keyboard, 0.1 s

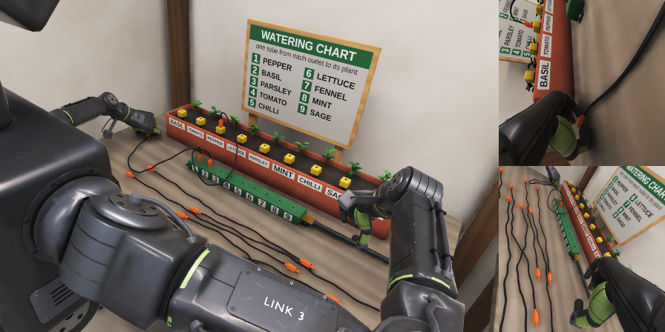R 256 505 523, 0 100 0, -17 0 99, 26, tips 16 18 106, 16 76 108, 6 43 74, -10 40 66, -22 39 59. L -341 664 1165, 2 81 59, -100 0 4, 9, tips 17 -29 105, 18 -63 107, 6 -44 74, -10 -40 65, -21 -39 59. Base. Camera 664, 4 56 83, 100 -8 0

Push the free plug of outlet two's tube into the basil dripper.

L> z3 little 0 0 1
